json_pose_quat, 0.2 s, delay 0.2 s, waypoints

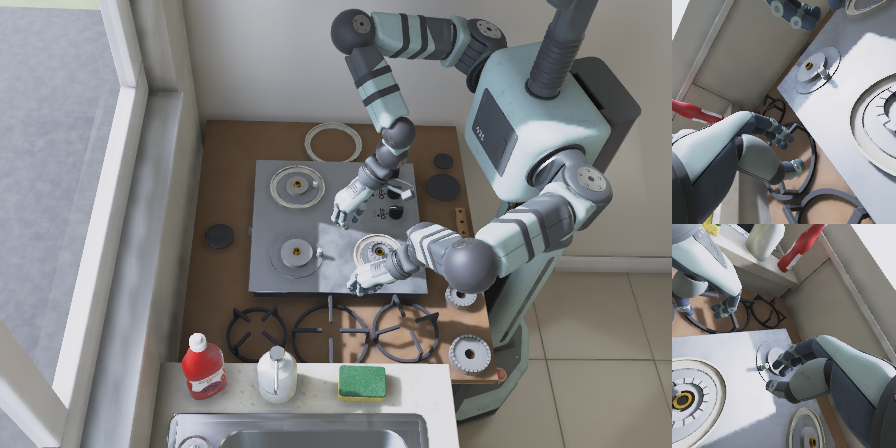R 404 -37 166, 0 1 -100, 98 18 0, 14, tips 12 26 105, 20 52 105, 5 53 106, -8 34 55. L 409 106 99, 4 0 -100, -96 26 -4, 25, tips 13 -21 104, 20 -58 105, 5 -59 105, -8 -34 55. Base. Camera 801 783 1429, -24 -53 -81, -94 32 6
{"right": {"position": [0.404, -0.037, 0.166], "rotation": [0.003, -0.640, -0.768, -0.002], "gripper": 0.014, "thumb": [0.012, 0.026, 0.105], "index": [0.020, 0.052, 0.105], "middle": [0.005, 0.053, 0.106], "ring": [-0.008, 0.034, 0.055]}, "left": {"position": [0.409, 0.106, 0.099], "rotation": [0.018, -0.608, 0.794, -0.013], "gripper": 0.025, "thumb": [0.013, -0.021, 0.104], "index": [0.020, -0.058, 0.105], "middle": [0.005, -0.059, 0.105], "ring": [-0.008, -0.034, 0.055]}, "base": [0.000, 0.000, 0.000]}

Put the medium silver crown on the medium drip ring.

{"right": {"position": [0.407, -0.040, 0.164], "rotation": [0.004, -0.641, -0.767, -0.001], "gripper": 0.015, "middle": [0.005, 0.054, 0.106]}, "left": {"position": [0.412, 0.103, 0.099], "rotation": [0.017, -0.607, 0.794, -0.011], "gripper": 0.026, "index": [0.020, -0.059, 0.105]}, "base": [-0.016, 0.001, 0.049]}
